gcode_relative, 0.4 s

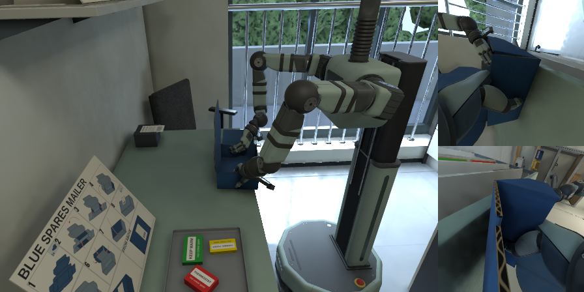R 497 -112 39, 82 -1 -57, 2 100 0, 0, tips 13 32 104, 18 41 105, 4 42 104, -9 40 101. L 500 120 28, 47 -15 -87, 16 98 -8, 8, tips 13 -28 104, 17 -48 104, 4 -49 104, -11 -48 102. Base. Camera 599 1022 693, -3 -88 -48, -100 5 -2

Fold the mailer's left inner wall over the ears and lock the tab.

T1 G91 G1 X-0.9 Y0.2 Z0.7
T2 G91 G1 X-4.8 Y0.8 Z63.9 A3.1 B14.0 C0.8 S15.2
T2 M100 (thumb) 0.3 6.3 -0.5
T2 M100 (index) 0.1 -5.7 0.3
T2 M100 (middle) 0.0 -5.3 0.2
T2 M100 (ring) -0.1 -6.4 -0.4
